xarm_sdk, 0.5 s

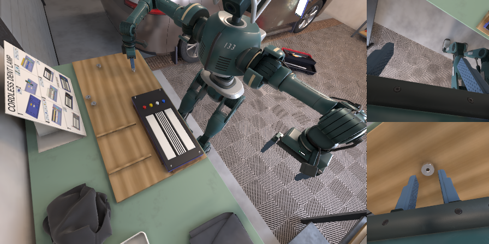R 310 -413 893, 0 0 -100, 50 87 0, 35. L 352 479 1101, 0 0 -100, 0 -100 0, 110. Base. Camera 748 365 1564, -47 -34 -82, -71 69 12
right.set_servo_cartesian([310.4, -412.5, 893.1, -180.0, 0.0, 150.2])
right.set_gripper_position(271)
left.set_servo_cartesian([351.6, 479.3, 1100.9, 180.0, -0.2, 0.0])
left.set_gripper_position(850)
base.move(0.0, 0.0, 0.0)

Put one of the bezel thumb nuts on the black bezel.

right.set_servo_cartesian([310.3, -412.7, 884.8, -179.8, 0.1, 150.1])
left.set_servo_cartesian([351.6, 479.6, 1100.9, 180.0, -0.1, 0.0])
